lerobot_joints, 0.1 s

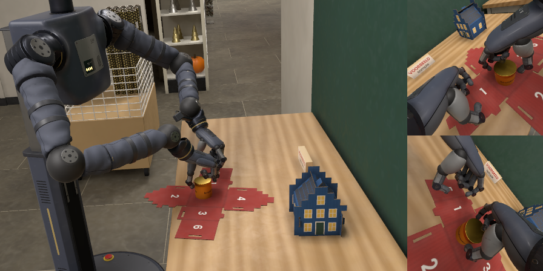R joints 36 34 -65 101 33 -53 22, 488 -60 846, 0 0 -100, 76 65 0, 42, tips 15 7 118, 15 86 119, 6 43 74, -10 41 64, -22 39 58. L joints 48 37 -86 104 22 -46 76, 477 37 847, -8 -30 -95, -97 24 1, 27, tips 16 -18 106, 16 -76 107, 6 -44 74, -10 -40 66, -21 -39 60. Torso joints 791. Base. Camera 894 -1263 1555, -29 87 -39, 96 28 -7
{"right_j1.pos": 35.6, "right_j2.pos": 34.1, "right_j3.pos": -65.3, "right_j4.pos": 101.2, "right_j5.pos": 33.1, "right_j6.pos": -52.6, "right_j7.pos": 21.9, "right_grip.pos": 44, "right_thumb_x.pos": 14.9, "right_thumb_y.pos": 7.5, "right_thumb_z.pos": 118.5, "right_index_x.pos": 15.5, "right_index_y.pos": 85.8, "right_index_z.pos": 119.4, "right_middle_x.pos": 6.1, "right_middle_y.pos": 43.3, "right_middle_z.pos": 73.9, "right_ring_x.pos": -10.3, "right_ring_y.pos": 41.1, "right_ring_z.pos": 64.0, "right_little_x.pos": -21.9, "right_little_y.pos": 39.4, "right_little_z.pos": 58.1, "left_j1.pos": 47.9, "left_j2.pos": 37.3, "left_j3.pos": -86.0, "left_j4.pos": 103.6, "left_j5.pos": 22.4, "left_j6.pos": -45.9, "left_j7.pos": 76.5, "left_grip.pos": 28, "left_thumb_x.pos": 16.1, "left_thumb_y.pos": -17.8, "left_thumb_z.pos": 106.3, "left_index_x.pos": 16.4, "left_index_y.pos": -75.7, "left_index_z.pos": 107.5, "left_middle_x.pos": 6.1, "left_middle_y.pos": -43.6, "left_middle_z.pos": 74.3, "left_ring_x.pos": -9.7, "left_ring_y.pos": -40.4, "left_ring_z.pos": 66.2, "left_little_x.pos": -21.4, "left_little_y.pos": -39.2, "left_little_z.pos": 59.9, "t1.pos": 791.0, "forward.pos": 0.0, "left.pos": 0.0, "turn_left.pos": 0.0}

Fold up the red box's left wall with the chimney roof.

{"right_j1.pos": 31.6, "right_j2.pos": 36.9, "right_j3.pos": -62.0, "right_j4.pos": 107.6, "right_j5.pos": 28.1, "right_j6.pos": -51.7, "right_j7.pos": 28.0, "right_grip.pos": 44, "right_thumb_x.pos": 14.3, "right_thumb_y.pos": 7.3, "right_thumb_z.pos": 118.7, "right_index_x.pos": 15.4, "right_index_y.pos": 85.8, "right_index_z.pos": 119.5, "right_middle_x.pos": 6.1, "right_middle_y.pos": 43.5, "right_middle_z.pos": 74.4, "right_ring_x.pos": -10.3, "right_ring_y.pos": 41.2, "right_ring_z.pos": 65.3, "right_little_x.pos": -21.6, "right_little_y.pos": 39.5, "right_little_z.pos": 58.4, "left_j1.pos": 47.6, "left_j2.pos": 34.1, "left_j3.pos": -86.9, "left_j4.pos": 101.0, "left_j5.pos": 20.6, "left_j6.pos": -46.3, "left_j7.pos": 78.1, "left_grip.pos": 28, "left_thumb_x.pos": 16.0, "left_thumb_y.pos": -17.3, "left_thumb_z.pos": 106.4, "left_index_x.pos": 16.0, "left_index_y.pos": -75.8, "left_index_z.pos": 107.4, "left_middle_x.pos": 6.1, "left_middle_y.pos": -43.6, "left_middle_z.pos": 74.4, "left_ring_x.pos": -9.8, "left_ring_y.pos": -40.4, "left_ring_z.pos": 66.3, "left_little_x.pos": -21.0, "left_little_y.pos": -39.1, "left_little_z.pos": 59.3, "t1.pos": 791.0, "forward.pos": 0.2, "left.pos": 0.0, "turn_left.pos": 0.0}
